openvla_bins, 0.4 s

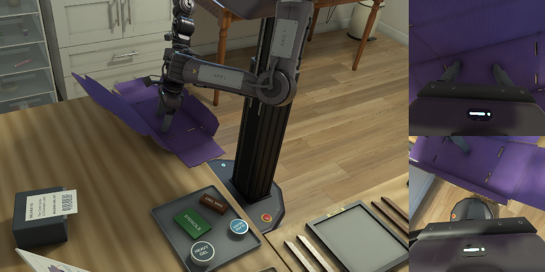R -108 -204 1493, -15 99 -1, -91 -13 40, 0. L -142 -52 1334, -31 78 54, -27 -62 74, 79. Base. Camera 1623, 7 -78 -63

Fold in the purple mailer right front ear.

115 123 143 143 180 119 1 128 128 128 128 128 128 184 128 128 128
